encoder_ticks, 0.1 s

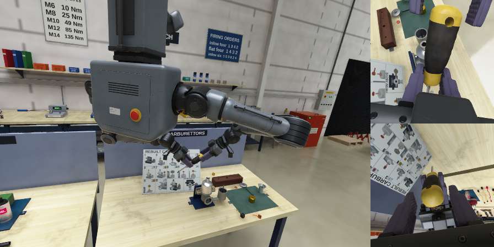R joints 14 80 -35 127 -53 15 16, 307 -224 402, -3 69 -72, -93 -28 -23, 52. L joints 23 19 -76 115 -16 -56 24, 303 -158 336, 35 -63 -69, -93 -28 -23, 28. Torso joints 760. Base. Camera -579 -428 841, 90 33 -27, 37 -93 9
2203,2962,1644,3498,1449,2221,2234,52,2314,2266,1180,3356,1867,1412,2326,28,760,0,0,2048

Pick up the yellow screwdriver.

2201,2912,1626,3487,1441,2175,2221,52,2314,2266,1180,3357,1868,1412,2326,0,760,0,0,2048
